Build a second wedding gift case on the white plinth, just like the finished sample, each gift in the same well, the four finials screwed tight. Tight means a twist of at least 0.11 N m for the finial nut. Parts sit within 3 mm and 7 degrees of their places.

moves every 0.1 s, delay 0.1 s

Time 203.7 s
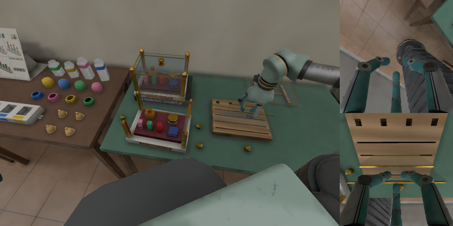C552 R587628354500600500578500437026t500479646i518510646m482511647e629554299 L395591267500600500546500589035t500525646i521487647m478487647e357540209

Rt500504500i497498500m504498500
Ri496498500m504497500
Rt500505500i496498500m504497500
Rt500505500i496498500m505497500
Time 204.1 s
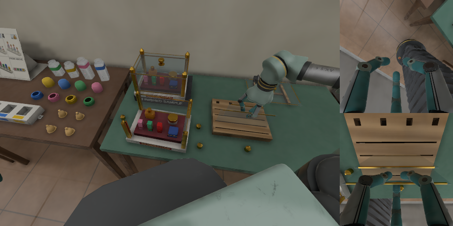C552 R587629354500600500578500437021t500482646i516509647m484509647e629554299 L395591267500600500546500589035t500525646i521487647m478487647e357540209

Rt500504500i496498500m505497500
Rt500505500i496497500m505497500
Rt500505500i496497500m505497500
Rt500505500i496497500m505497500
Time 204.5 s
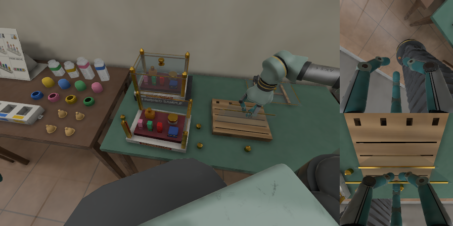C552 R587629354500600500578500437010t500487646i511507647m489506647e629554299 L395591267500600500546500589035t500525646i521487647m478487647e357540209

Rt500501500i495498500m501500499
R501499499t500499500i495498500
R501499499t500501499i496498499m503498498
R501495499t500514492i483491488m520489488
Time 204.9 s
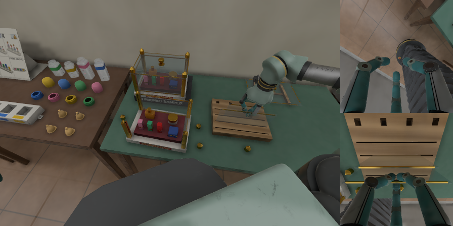C552 R587629354500600500578500437006t500489647i508504648m490506647e629554299 L395591267500600500546500589035t500525646i521487647m478487647e357540209

R500489499t500526484i470483473m534481473
R500479499t500533475i463480459m541477458
R500472499t500531477i464481461
R500471499
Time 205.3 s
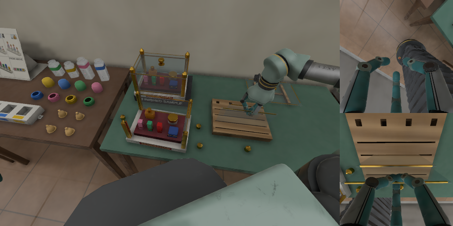C552 R587626354500600500578500437000t500493645i505502645m492505646e629553299 L395591267500600500546500589035t500525646i521487647m478487647e357540209

R500476500t500529478
R500484499t500529477
hold
hold
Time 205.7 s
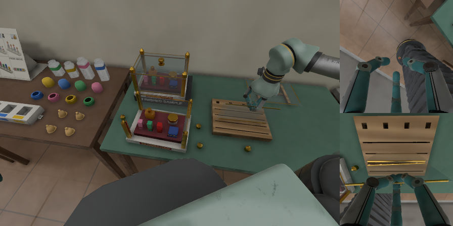C552 R587619354500600500578500437000t500494645i505502645m493505646e630552298 L395591267500600500546500589035t500525646i521487647m478487647e357540209

hold
hold
R495495498
R488489496
R474478493500501500500
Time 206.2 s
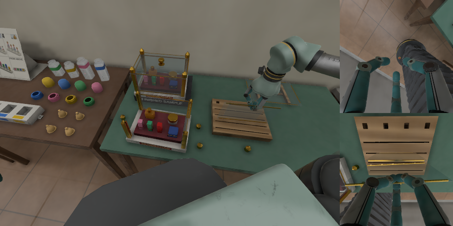C552 R587618354500600500578500437000t500494645i505502645m493505646e630552298 L395591267500600500546500589035t500525646i521487647m478487647e357540209

R460468490
R447458487
R439451485499502500500e477487533
R434447483e471482540
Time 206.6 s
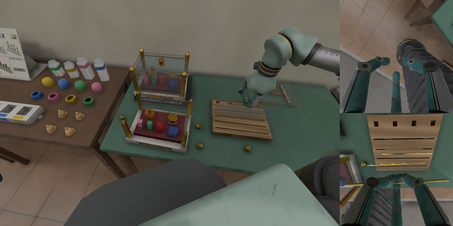C552 R577610351500600500577500436000t500494645i505502645m493505646e627551302 L395591267500600500546500589035t500525646i521487647m478487647e357540209

R431447482499502499500e466479544
R427456481e458479548
R423467480499502499500e449480551
R419479479e441484552
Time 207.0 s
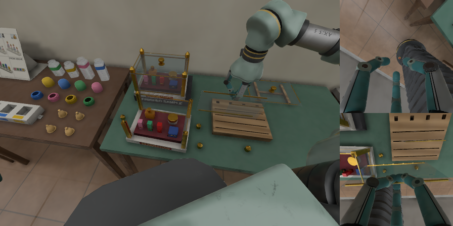C552 R558591342500600500575500434000t500494645i505502645m493505646e620543310 L397588264500600500547500588035t500525646i521487647m478487647e358537206

R416486478499502500500e432490552
R414491477500502500500
R414493477500503500500
R413494477
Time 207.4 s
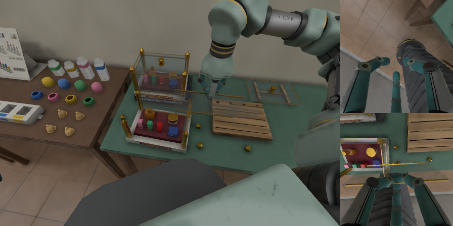C552 R533586336501600499574498433000t500494645i505502645m493505646e600538327 L397588264500600500547500588035t500525646i521487647m478487647e358537206

R414494478499502500500
R417494478499502500500
R422496479
R437502483500502501500
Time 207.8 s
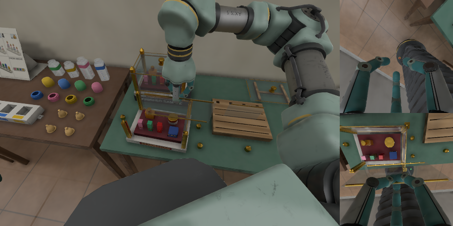C552 R506584330502600499572497431000t500494645i505502645m493505646e573537339 L397588264500600500547500588035t500525646i521487647m478487647e358537206

R453508487
R472514492500501501500
R485516495
R494512498
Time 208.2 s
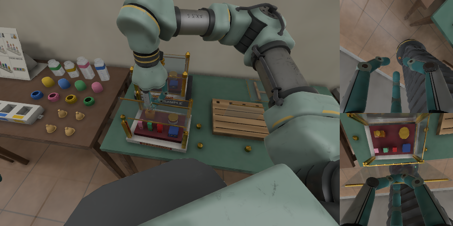C552 R483586331502600498572497431000t500494645i505502645m493505646e549538347 L392588268500600500546500589035t500525646i521487647m478487647e354537210

hold
hold
R501500499
hold
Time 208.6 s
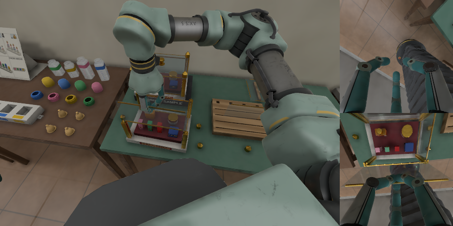C552 R487589325502600498571498430000t500494645i505502645m493505646e553540342 L397588264500600500547500588035t500525646i521487647m478487647e359537206

hold
R501502499500501500500
R501504499500502500500
R501505498
R501505499
R501505499
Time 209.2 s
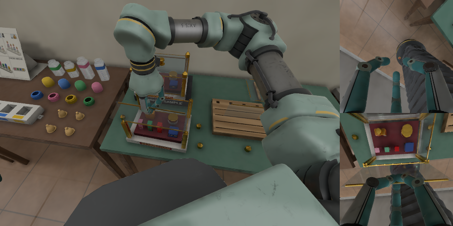C552 R487590325502600498570498429000t500494645i505502645m493505646e553541342 L397588264500600500547500588035t500525646i521487647m478487647e358537206

R501505499
hold
hold
hold
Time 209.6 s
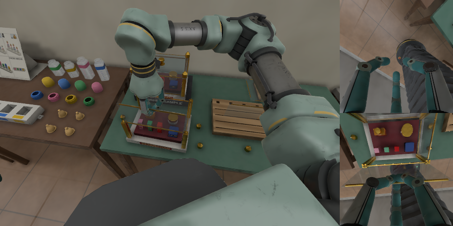C552 R487592325502600498570497429000t500494645i505502645m493505646e553542342 L397588264500600500547500588035t500525646i521487647m478487647e359537206

hold
R501506499
R501514499
R502524499
R502530499
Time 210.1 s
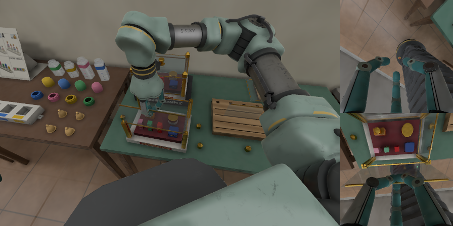C552 R487594325502600498570498429000t500494645i505502645m493505646e553544342 L397588264500600500547500588035t500525646i521487647m478487647e359537206

R502535499
R501537499
R501538499
R501538499
